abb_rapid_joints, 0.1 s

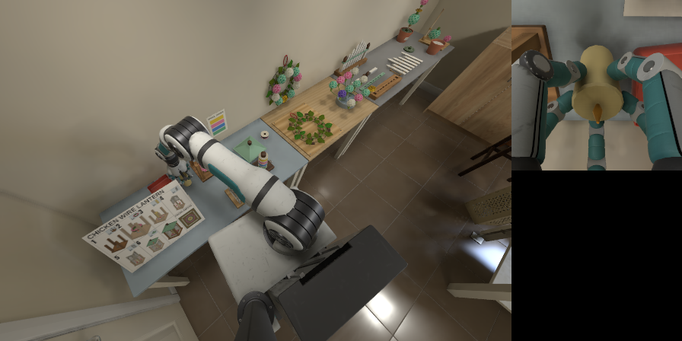R joints -21 76 65 0 38 -23, 657 231 107, 0 0 -100, 72 69 0, 42, tips 0 -30 146, 28 -9 146, 17 24 146, -16 22 146, -26 -9 146. Torso joints 897. Base. Camera 1 154 1066, 43 -27 -86, -53 -85 0
MoveAbsJ [-21.1,76.1,65.0,-0.1,38.5,-22.8], vmax, fine, tool0;
g_MoveTo 41.6;
Set_thumb [0.0,-29.5,145.5];
Set_index [28.4,-8.9,146.0];
Set_middle [17.3,23.6,145.6];
Set_ring [-16.4,22.3,146.0];
Set_little [-26.1,-8.5,145.9];
Set_torso [896.9];
Set_base [0.0,0.0,0.0];

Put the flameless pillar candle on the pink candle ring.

MoveAbsJ [-21.1,75.0,65.8,-0.1,38.9,-22.8], vmax, fine, tool0;
g_MoveTo 26.8;
Set_thumb [0.0,-18.4,140.6];
Set_index [10.4,-3.5,137.4];
Set_middle [7.9,10.1,138.3];
Set_ring [-5.5,7.5,137.6];
Set_little [-9.7,-2.7,137.8];
Set_base [0.1,0.0,0.0];
